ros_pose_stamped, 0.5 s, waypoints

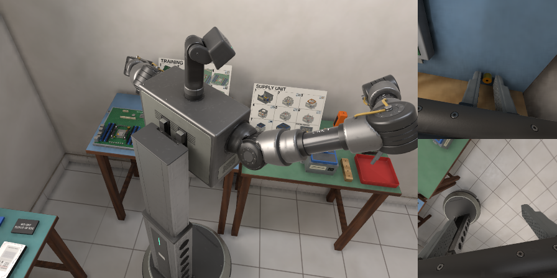R 400 -490 1321, 0 0 -100, 0 -100 0, 110. L 412 654 866, 19 -28 -94, 83 56 0, 22. Base. Camera -523 -547 2129, 53 44 -73, 67 -74 4
right_pose: {position: {x: 0.4004, y: -0.4897, z: 1.3209}, orientation: {x: -1.000, y: -0.001, z: 0.001, w: 0.002}}
right_gripper: {position: 0.1100}
left_pose: {position: {x: 0.4119, y: 0.6537, z: 0.8665}, orientation: {x: 0.460, y: 0.871, z: -0.080, w: 0.153}}
left_gripper: {position: 0.0223}
base: {forward: 0.0000, left: 0.0000, turn_left: 0.000}

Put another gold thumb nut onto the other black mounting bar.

right_pose: {position: {x: 0.4003, y: -0.4894, z: 1.3210}, orientation: {x: -1.000, y: -0.001, z: 0.001, w: 0.002}}
left_pose: {position: {x: 0.4121, y: 0.6541, z: 0.8741}, orientation: {x: 0.461, y: 0.871, z: -0.079, w: 0.152}}
left_gripper: {position: 0.0003}
base: {forward: 0.0001, left: 0.0000, turn_left: 0.001}
